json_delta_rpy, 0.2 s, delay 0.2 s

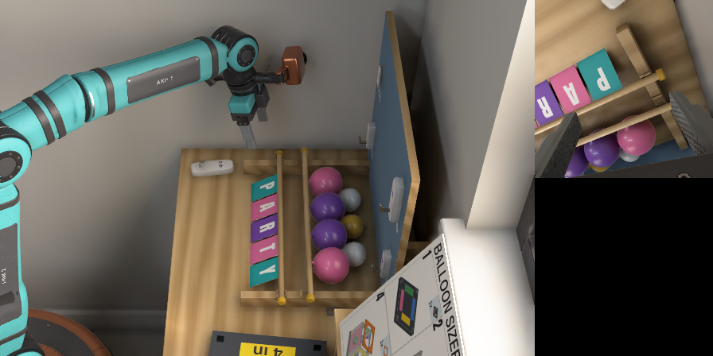R 707 214 959, 19 -14 -97, 53 85 -2, 83. Camera 298 -1176 2358, 20 65 -73, 96 -29 1

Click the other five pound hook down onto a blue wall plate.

{"arm": {"position": {"x": -29.9, "y": 16.9, "z": -21.4}, "rotation": {"roll": 5.7, "pitch": 8.6, "yaw": 3.5}}}
